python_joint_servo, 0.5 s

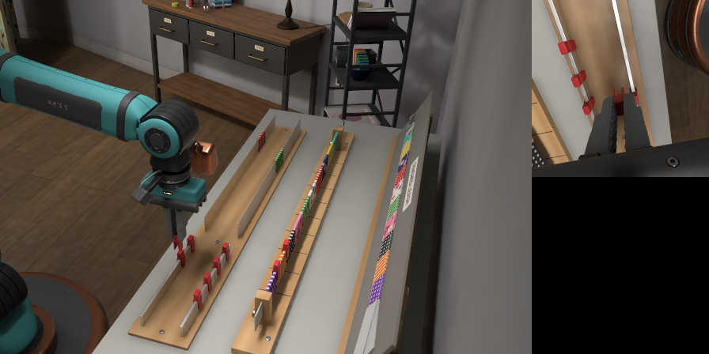R joints -18 -6 105 0 81 -91, 564 168 125, 0 0 -100, -95 -33 0, 9. Camera 1203 -444 799, -49 69 -53, 81 59 2
arm.servo_j([-0.321, -0.111, 1.834, 0.002, 1.415, -1.581])
arm.gripper.move(0.009)

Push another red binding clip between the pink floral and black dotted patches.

arm.servo_j([-0.447, 0.065, 1.622, 0.002, 1.453, -1.455])
arm.gripper.move(0.006)
